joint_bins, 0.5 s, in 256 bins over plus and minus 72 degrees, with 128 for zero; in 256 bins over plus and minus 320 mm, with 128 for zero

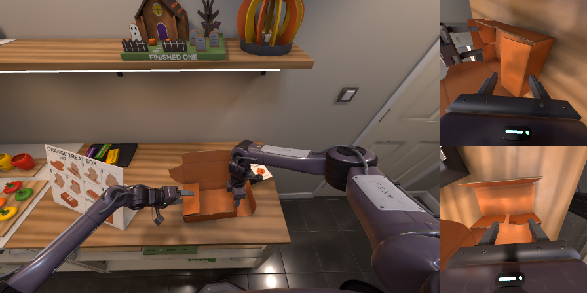R joints 69 26 -98 75 -68 -12 47, 484 -120 80, -3 3 -100, -100 -2 3, 65. L joints 20 40 -39 86 -49 -4 101, 496 100 101, 27 -69 -68, -1 70 -71, 69. Torso joints 932. Base. Head -7 46. Camera 134 -8 784, 69 -9 -72, -12 -99 0

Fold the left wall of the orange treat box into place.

128 128 128 128 128 128 128 153 132 126 122 130 127 109 129 126 128 128 128 128 128 128
